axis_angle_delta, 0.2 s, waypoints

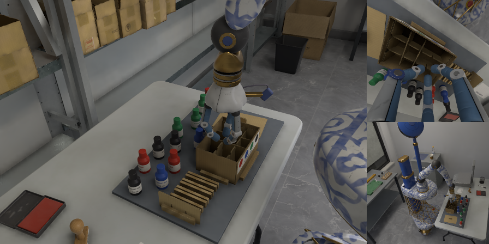R 432 85 674, 0 0 -100, -21 98 0, 15, tips 0 -16 147, 13 8 146, -13 8 146. Base. Camera 90 579 1147, 56 -59 -59, -73 -68 -3

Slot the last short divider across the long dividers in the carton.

position: -0.6 4.5 -0.2; rotation: 0.17 0.97 0.19 0.1; gripper: 1.7; thumb: 0.0 0.0 0.0; index: 0.1 0.1 0.0; middle: -0.2 0.1 0.0
base: 0.0 0.0 0.0
